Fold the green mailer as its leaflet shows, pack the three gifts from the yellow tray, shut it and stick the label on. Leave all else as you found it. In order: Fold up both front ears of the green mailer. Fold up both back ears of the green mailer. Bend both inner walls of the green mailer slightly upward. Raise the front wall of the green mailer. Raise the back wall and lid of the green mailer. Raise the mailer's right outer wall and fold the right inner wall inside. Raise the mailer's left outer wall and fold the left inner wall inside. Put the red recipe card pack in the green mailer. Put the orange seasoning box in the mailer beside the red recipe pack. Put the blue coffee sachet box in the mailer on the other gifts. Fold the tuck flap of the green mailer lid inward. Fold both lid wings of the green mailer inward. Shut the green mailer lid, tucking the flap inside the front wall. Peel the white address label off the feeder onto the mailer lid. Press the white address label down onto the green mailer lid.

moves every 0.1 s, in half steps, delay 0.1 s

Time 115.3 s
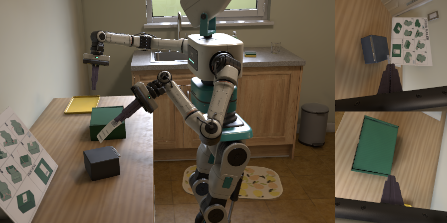C520 R401638710490593465403483482000e462592783 L441639608427549452454413481000e532648594

L442498602500510500500e418508566
L442496602500510500500e425504567
L443498600501510501500e434500569
L443498600501508501500e439494569
L443498600500508500500e442490569
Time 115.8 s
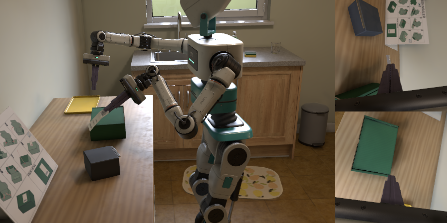C520 R401638710490593465403483482000e462592783 L426638636424549458452413484000e511648613

L448498604500510500500e449488570
L461500608501512501500e461490570
L485504611501512501500e472496566
L509508611500510500500e483504569
L525510609500510500500e502522583
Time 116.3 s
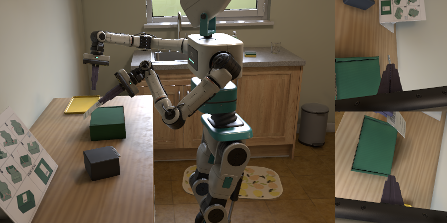C520 R401639710490593465403483482000e462592783 L419639666421549464451413489000e501646633

L533512606500510500500e521534595
L531510591500508500500e520524578
L523506570501506501500e509508549
L512504538
hold
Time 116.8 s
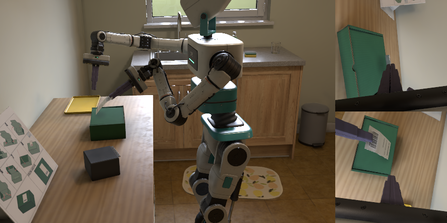C520 R401638710490593465403483482000e462592783 L426641687418549470451413492000e504651651

hold
hold
hold
L493514499
R501502496 L490526499
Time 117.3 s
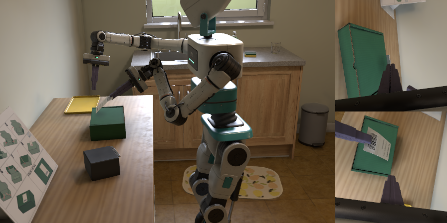C520 R401638710490593465403483482000e462592783 L425642687418549470451413492000e505651650

R510512471 L500528500499500501500
R520524445 L514528502497500506500e527526495
R528534425500502500500 L521528503498500509500e541536500
R532538415500504500500 L521532503499500510500e548538504
R532544415500504500500 L516532504499500510500e550536502
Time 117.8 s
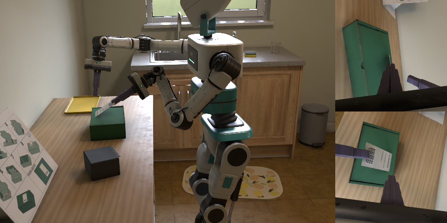C520 R406645695490593465403483484000e461595775 L428650687416544469456411493000e513659650

R529550427 L514534502499500510500e541528494
R519556455499502501500 L510534501499500510500
R509554484 L507532501498500509500
R503546500 L504520501
R501532501 L501506501
